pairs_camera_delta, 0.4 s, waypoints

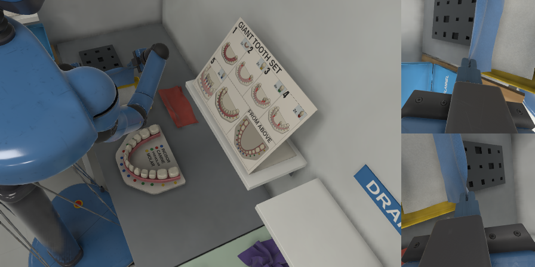R -315 -307 1517, -67 10 73, -27 -95 -12, 3. L -504 -245 1447, -4 -12 99, 28 95 12, 3. Base. Camera 1252, 10 -57 -81

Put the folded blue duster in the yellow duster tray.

R: position x=-7 y=+9 z=+26 rotation rx=+1.6 ry=-0.4 rz=+0.4 grip=+2 | L: position x=-6 y=+10 z=+27 rotation rx=+1.7 ry=-0.8 rz=+0.8 grip=+2
